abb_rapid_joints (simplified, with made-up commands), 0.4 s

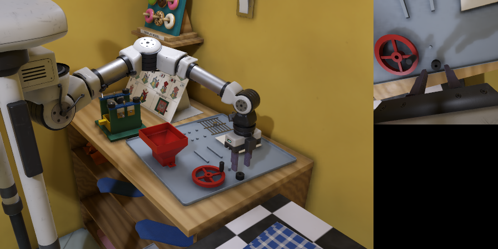R joints -9 104 107 91 76 73 -157, 704 -306 58, 0 0 -100, 98 -18 0, 42. Torso joints 620. Base. Camera -77 -887 693, 61 65 -46, 73 -68 1
MoveAbsJ [-9.4,103.8,107.1,90.5,75.7,73.3,-156.5], v10, fine, tool0;
g_MoveTo 42.3;
Set_torso [620.2];
Set_base [0.0,0.0,0.0];

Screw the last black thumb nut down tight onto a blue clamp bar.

MoveAbsJ [-8.7,101.2,109.7,90.0,78.1,70.8,-157.0], v100, fine, tool0;
Set_base [0.1,0.0,0.0];
